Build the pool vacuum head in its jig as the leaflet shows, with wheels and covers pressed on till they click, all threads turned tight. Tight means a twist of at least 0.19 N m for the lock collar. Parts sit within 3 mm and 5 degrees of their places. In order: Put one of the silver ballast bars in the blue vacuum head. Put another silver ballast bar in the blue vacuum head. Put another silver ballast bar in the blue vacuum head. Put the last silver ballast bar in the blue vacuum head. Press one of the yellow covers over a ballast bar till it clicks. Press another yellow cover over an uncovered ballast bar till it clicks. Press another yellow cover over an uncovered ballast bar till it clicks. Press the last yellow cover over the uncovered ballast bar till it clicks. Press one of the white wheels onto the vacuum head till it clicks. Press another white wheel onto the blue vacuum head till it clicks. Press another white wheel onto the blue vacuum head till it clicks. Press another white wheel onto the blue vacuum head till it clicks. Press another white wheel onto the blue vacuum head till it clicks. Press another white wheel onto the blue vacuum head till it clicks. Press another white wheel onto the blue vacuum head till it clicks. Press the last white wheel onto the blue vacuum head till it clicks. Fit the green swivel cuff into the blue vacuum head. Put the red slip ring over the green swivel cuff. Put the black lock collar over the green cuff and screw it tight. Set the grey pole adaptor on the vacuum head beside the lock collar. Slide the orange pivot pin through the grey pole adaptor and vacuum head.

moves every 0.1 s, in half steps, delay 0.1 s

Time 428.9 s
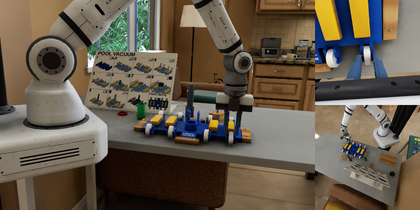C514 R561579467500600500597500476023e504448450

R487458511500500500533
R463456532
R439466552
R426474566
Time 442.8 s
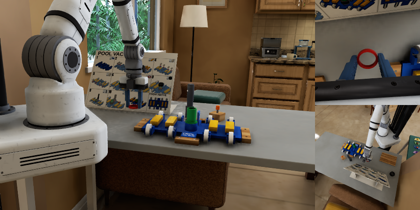C514 R477576536500600501597500474043e458440488

R582462428
R582462428
R583462430
R581462429
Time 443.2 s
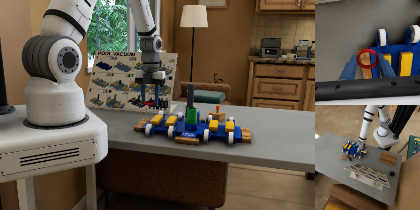C514 R495568521499600501597501474043e465434475

R582462428
R582462428
R584468429
R584478429
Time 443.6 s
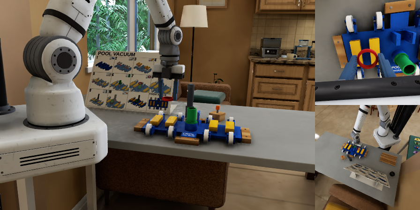C514 R512560506499600501597501474043e469430463

R580498431
R571518439
R545528464
R519526488
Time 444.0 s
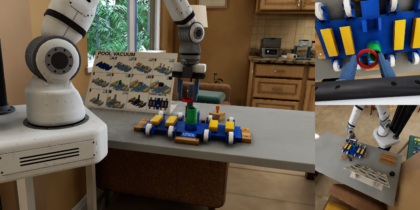C514 R530560491499600501597501474043e479432457

hold
R500504500
R500500500
hold
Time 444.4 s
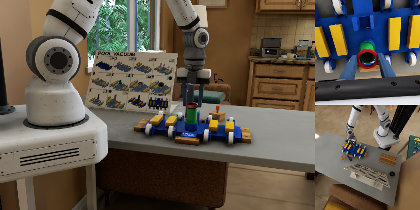C514 R531562490500600500597500474043e480433457

hold
hold
R500502500
R498506499
R498510499
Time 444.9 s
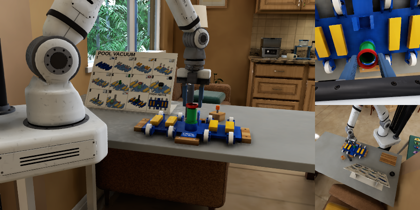C514 R531563490500600500597500474043e480433458

R500510500
R500510500
R500510500
R500510500
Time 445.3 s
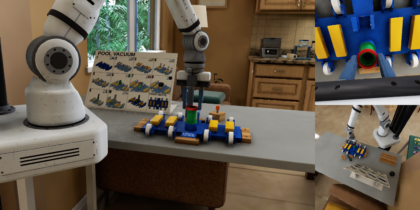C514 R531565490500600500597500474043e481434459

R500510500
R500510500
R500510500
R500510500
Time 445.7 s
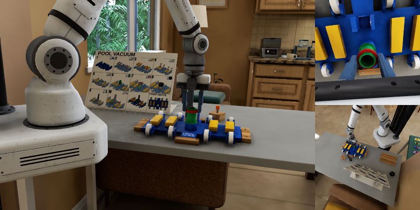C514 R531567490500600500597500474043e483435459

R500512500
R498512499
R500510500
R500510500
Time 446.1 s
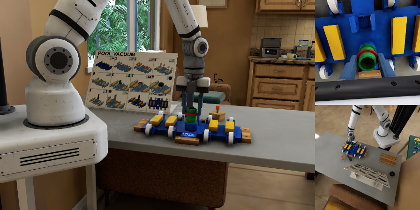C514 R531570490500600500597500474043e484436460

R500510500
R500510500
R500510500
R500510500
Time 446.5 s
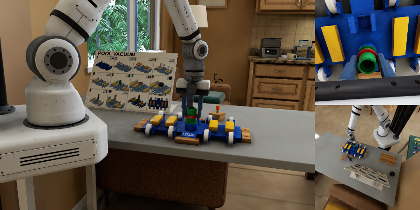C514 R531572490500600500597500474043e485437461

R500510500
R500510500
R500510500
R498510499
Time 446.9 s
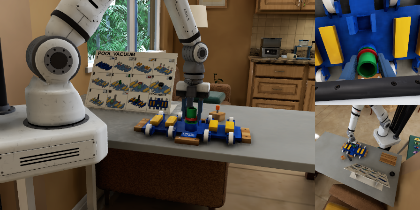C514 R531575490500600500597500474043e487439462

R498510499
R500508500
hold
R500500500
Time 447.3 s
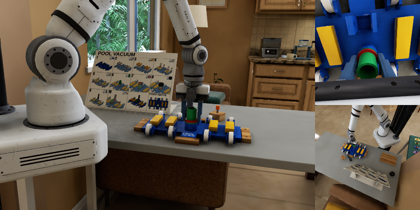C514 R531576490500600500597500474043e488439462

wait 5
R500500500500500500510
hold
hold
hold
hold
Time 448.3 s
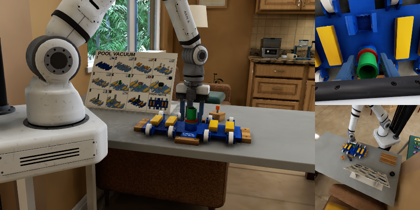C514 R531576490500600500597500474053e487439462

hold
R500476500
R499452502
R486426508500498500500
R469416517500498500523
